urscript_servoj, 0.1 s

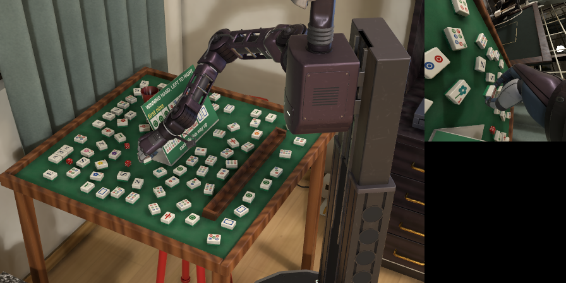R joints 59 54 -101 99 5 -45 49, 512 -243 63, 27 -42 -87, 84 55 0, 13, tips 13 21 104, 13 56 105, 5 36 58, -9 33 52, -18 33 47. Torso joints 711. Base. Camera 475 1558 1367, -8 -82 -57, -100 10 0
servoj([1.0266, 0.9352, -1.7640, 1.7309, 0.0901, -0.7857, 0.8569])
rq_move(215)
set_thumb([0.013, 0.021, 0.104])
set_index([0.013, 0.056, 0.105])
set_middle([0.005, 0.036, 0.058])
set_ring([-0.009, 0.033, 0.052])
set_little([-0.018, 0.033, 0.047])
set_torso([0.711])
set_base([0.000, 0.000, 0.0000])

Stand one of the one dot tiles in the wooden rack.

servoj([1.0103, 1.0473, -1.7817, 1.9767, 0.0284, -0.9336, 0.9069])
rq_move(255)
set_thumb([0.014, 0.038, 0.099])
set_index([0.015, 0.040, 0.100])
set_middle([0.005, 0.036, 0.056])
set_ring([-0.009, 0.034, 0.051])
set_little([-0.018, 0.033, 0.046])
set_base([0.000, 0.000, 0.0002])
